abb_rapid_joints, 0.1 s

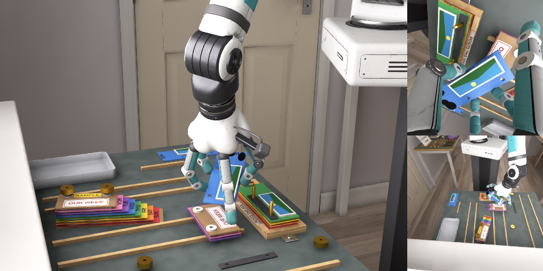R joints -47 42 107 -13 48 68, 388 291 845, -7 -32 -94, 98 -18 -1, 59, tips 0 -38 147, 102 -33 138, 23 30 146, -22 30 147, -98 -32 140. Torso joints 711. Base. Camera 386 1228 1264, 4 -94 -34, -100 -4 0
MoveAbsJ [-47.1,42.3,107.3,-13.4,47.7,67.8], vmax, fine, tool0;
g_MoveTo 59.3;
Set_thumb [0.0,-38.0,146.8];
Set_index [102.0,-33.3,138.5];
Set_middle [22.6,30.4,146.5];
Set_ring [-22.0,29.8,147.1];
Set_little [-98.1,-31.7,140.2];
Set_torso [711.3];
Set_base [0.0,0.0,0.0];

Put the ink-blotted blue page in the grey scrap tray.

MoveAbsJ [-42.2,40.8,109.7,-20.0,41.2,52.3], vmax, fine, tool0;
g_MoveTo 44.2;
Set_thumb [0.0,-32.5,145.3];
Set_index [104.5,-34.0,136.4];
Set_middle [22.2,26.8,145.5];
Set_ring [-21.5,25.1,146.1];
Set_little [-97.9,-31.7,140.3];
